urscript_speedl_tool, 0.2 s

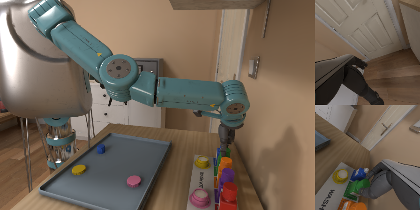R 226 304 538, 0 100 -1, 50 1 87, 15, tips 15 25 125, 15 67 126, 7 43 74. L -276 376 1274, 0 100 0, -93 0 -38, 96, tips 15 12 123, 21 -106 124, 4 -106 125. Base. Camera 419, 1 28 96, 100 -2 0

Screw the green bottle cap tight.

speedl(in_tool([0.000, 0.000, 0.000, 0.00, 0.03, 1.53]), a=5) # right
rq_move(255) # right
set_thumb([0.006, 0.064, -0.022]) # right
set_index([0.007, -0.057, -0.017]) # right
set_middle([0.000, 0.000, -0.008]) # right
speedl(in_tool([0.000, 0.000, 0.000, 0.00, 0.00, 0.00]), a=5) # left
rq_move(0) # left
set_thumb([0.000, 0.000, 0.000]) # left
set_index([0.000, 0.000, 0.000]) # left
set_middle([0.000, 0.000, 0.000]) # left
set_base([0.000, 0.000, 0.00])
